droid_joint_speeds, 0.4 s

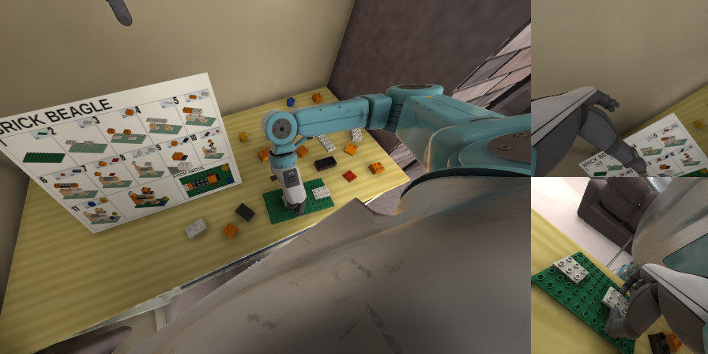R joints 64 50 -76 123 97 -92 -94, 289 -186 739, 0 0 -100, -97 26 0, 16, tips 17 25 107, 18 66 108, 6 44 63. L joints 132 5 -80 80 80 -98 73, 542 -30 1128, 0 0 -100, -100 0 0, 96, tips 15 12 123, 21 -106 124, 4 -106 125. Torso joints 186. Base. Camera 177 -34 1218, 40 -25 -88, -53 -85 0

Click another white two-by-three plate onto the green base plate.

[-0.02, 0.00, 0.00, -0.03, -0.02, 0.02, -0.02, 0.99, 0.000, 0.000, 0.000, 0.000, 0.000, 0.000, 0.000, 0.000, 0.000, 0.00, 0.00, 0.00, 0.00, 0.00, 0.00, 0.00, 0.00, 0.000, 0.000, 0.000, 0.000, 0.000, 0.000, 0.000, 0.000, 0.000, 0.000, 0.000, 0.000, 0.000]
